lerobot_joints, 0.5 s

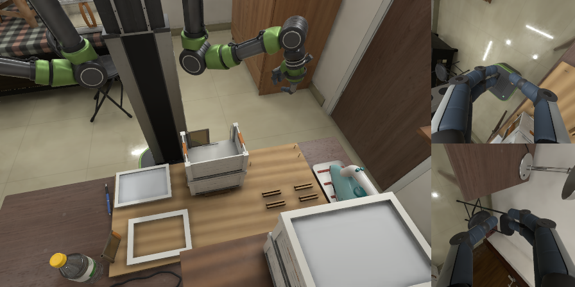R joints 73 -13 135 -1 -108 -69, 258 -525 295, 68 -21 -70, 73 9 68, 17, tips 0 -18 145, 12 16 146, -12 16 147. L joints 59 -9 130 0 -103 139, 184 500 263, -48 2 -88, 82 37 -44, 20, tips 0 19 145, 12 -18 146, -12 -18 146. Torso joints 744. Base. Camera 830 122 842, -59 11 -80, 20 98 -1
{"right_j1.pos": 73.2, "right_j2.pos": -13.3, "right_j3.pos": 134.9, "right_j4.pos": -0.6, "right_j5.pos": -108.3, "right_j6.pos": -69.3, "right_grip.pos": 14, "right_thumb_x.pos": 0.0, "right_thumb_y.pos": -17.8, "right_thumb_z.pos": 145.2, "right_index_x.pos": 11.5, "right_index_y.pos": 16.5, "right_index_z.pos": 146.5, "right_middle_x.pos": -11.5, "right_middle_y.pos": 16.5, "right_middle_z.pos": 146.6, "left_j1.pos": 58.7, "left_j2.pos": -9.2, "left_j3.pos": 129.5, "left_j4.pos": 0.5, "left_j5.pos": -102.9, "left_j6.pos": 139.1, "left_grip.pos": 15, "left_thumb_x.pos": 0.0, "left_thumb_y.pos": 18.8, "left_thumb_z.pos": 145.1, "left_index_x.pos": 11.5, "left_index_y.pos": -17.9, "left_index_z.pos": 146.3, "left_middle_x.pos": -11.5, "left_middle_y.pos": -17.7, "left_middle_z.pos": 146.3, "t1.pos": 744.2, "forward.pos": 0.0, "left.pos": 0.0, "turn_left.pos": 0.0}

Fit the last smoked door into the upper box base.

{"right_j1.pos": 42.9, "right_j2.pos": -15.3, "right_j3.pos": 133.0, "right_j4.pos": -15.6, "right_j5.pos": -109.1, "right_j6.pos": -65.5, "right_grip.pos": 14, "right_thumb_x.pos": 0.0, "right_thumb_y.pos": -17.9, "right_thumb_z.pos": 145.2, "right_index_x.pos": 11.5, "right_index_y.pos": 16.9, "right_index_z.pos": 146.4, "right_middle_x.pos": -11.5, "right_middle_y.pos": 16.8, "right_middle_z.pos": 146.5, "left_j1.pos": 58.7, "left_j2.pos": -9.2, "left_j3.pos": 129.5, "left_j4.pos": 0.4, "left_j5.pos": -102.9, "left_j6.pos": 139.1, "left_grip.pos": 15, "left_thumb_x.pos": 0.0, "left_thumb_y.pos": 18.9, "left_thumb_z.pos": 145.0, "left_index_x.pos": 11.5, "left_index_y.pos": -18.0, "left_index_z.pos": 146.3, "left_middle_x.pos": -11.5, "left_middle_y.pos": -17.8, "left_middle_z.pos": 146.2, "t1.pos": 744.2, "forward.pos": 0.0, "left.pos": 0.0, "turn_left.pos": 0.0}
